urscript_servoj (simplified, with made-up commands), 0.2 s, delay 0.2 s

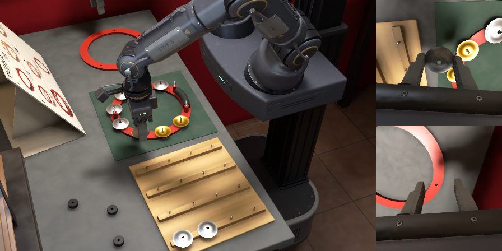R joints 20 27 -7 99 -21 47 -24, 430 -402 911, 0 0 -100, 21 -98 0, 44. L joints 7 39 14 103 -41 48 28, 466 183 886, 0 0 -100, -11 -99 0, 43. Torso joints 528. Camera 681 1041 1766, -27 -66 -70, -93 37 0
right: servoj([0.3414, 0.4636, -0.1152, 1.7309, -0.3638, 0.8246, -0.4237])
right: rq_move(152)
left: servoj([0.1199, 0.6824, 0.2509, 1.7968, -0.7095, 0.8416, 0.4925])
left: rq_move(154)
set_torso([0.528])

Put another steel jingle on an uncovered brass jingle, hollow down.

left: servoj([0.0103, 0.7490, 0.2828, 1.7745, -0.7337, 0.8637, 0.5897])
left: rq_move(164)
